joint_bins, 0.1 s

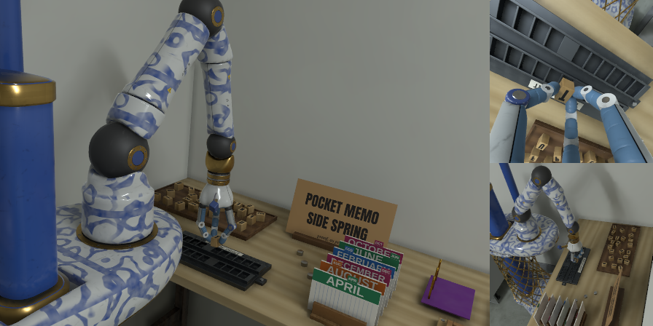R joints 5 32 1 134 -8 17 -86, 371 -33 61, -5 -3 -100, 2 100 -3, 16, tips 0 -27 147, 9 5 147, -9 5 147. Torso joints 591. Base. Camera -536 -602 611, 84 46 -30, 51 -86 10

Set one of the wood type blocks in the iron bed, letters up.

124 129 125 127 127 129 130 1 128 128 128 128 128 128 128 128 128 128 128 128 128
